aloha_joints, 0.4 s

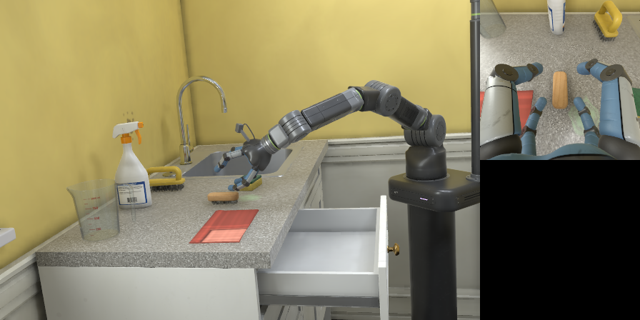R joints -17 55 -19 47 140 -49 30, 812 -50 1002, 59 -60 -54, -77 -23 -60, 78, tips 0 -47 147, 47 0 146, 1 48 147, -47 0 146. Camera 1607 1421 1393, -49 -85 -20, -85 51 -9
[-0.292, 0.966, -0.327, 0.824, 2.441, -0.859, 0.522, 0.52, 0.000, -0.047, 0.147, 0.047, 0.000, 0.146, 0.001, 0.048, 0.147, -0.047, 0.000, 0.146]

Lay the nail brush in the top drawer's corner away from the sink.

[-0.225, 1.081, -0.300, 0.701, 2.447, -0.837, 0.499, 0.52, 0.000, -0.047, 0.147, 0.047, 0.000, 0.146, 0.001, 0.048, 0.146, -0.048, 0.000, 0.147]
